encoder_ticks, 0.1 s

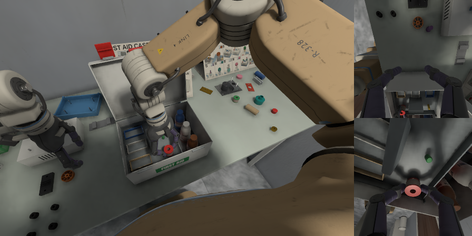R joints 110 -5 -121 96 -58 30 -102, 295 -81 101, -24 -9 -97, 37 -93 0, 27, tips 0 -22 145, 0 22 146. L joints 124 19 -122 113 -60 21 2, 357 179 172, 0 0 -100, 100 0 0, 49, tips 0 33 146, 0 -32 146. Torso joints 554. Base. Camera 88 -27 565, 56 -23 -79, -38 -92 0
3299,1989,666,3136,1384,2395,884,27,0,-22,145,0,22,146,3454,2262,664,3337,1369,2283,2067,49,0,33,146,0,-32,146,554,0,0,2048

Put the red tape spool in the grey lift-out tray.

3291,1987,661,3132,1387,2389,882,12,0,-9,141,0,3,140,3454,2262,664,3337,1369,2283,2067,49,0,33,146,0,-33,146,554,0,0,2048
